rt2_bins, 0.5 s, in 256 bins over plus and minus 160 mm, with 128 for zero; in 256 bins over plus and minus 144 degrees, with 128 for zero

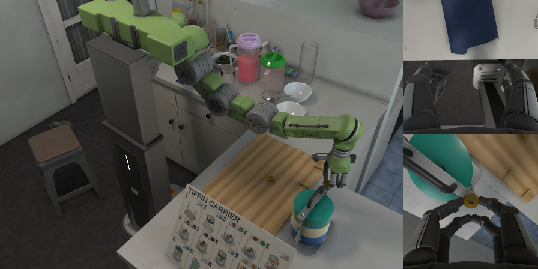R 140 -795 205, 0 1 -100, 77 64 0, 22, tips 18 -18 147, 18 20 147, -18 7 142, -18 -6 142. L 459 262 151, 0 0 -100, 0 -100 0, 126, tips 18 74 147, 18 -74 147, -18 -74 147, -18 74 147. Base. Camera -818 -1088 1253, 54 52 -66, 66 -75 -5

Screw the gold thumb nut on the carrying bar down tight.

0 126 127 128 128 128 121 240 128 120 131 128 139 133 128 131 129 128 125 130 128 128 128 128 128 128 0 128 128 128 128 128 128 128 128 128 128 128 128 128 128 128
